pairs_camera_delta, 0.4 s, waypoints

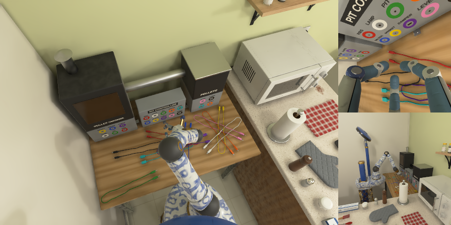R -10 111 1316, -61 -5 79, 55 70 46, 24, tips 0 -20 146, 17 10 147, -17 10 147. Base. Camera 1335, -1 -49 -87

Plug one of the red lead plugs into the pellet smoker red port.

position x=-71 y=+39 z=+65 rotation rx=+0.2 ry=-13.3 rz=-20.4 grip=+1 thumb thumb_x=+0 thumb_y=+0 thumb_z=+0 index index_x=+0 index_y=+0 index_z=+0 middle middle_x=+0 middle_y=+0 middle_z=+0 | base forward=+0 left=+0 turn_left=+0.0
